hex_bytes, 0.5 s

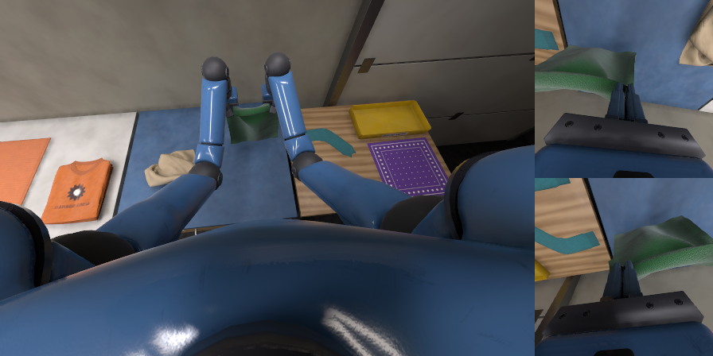R 26 585 570, -2 97 23, -99 0 -10, 7. L -160 586 550, -2 97 22, -99 0 -11, 8. Base. Head -6 67. Camera 1735, 0 92 39, 100 0 0

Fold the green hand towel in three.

5A77FC7807F28AE7FAF2B5A97F577E7FE89D7FDF42800800800800800
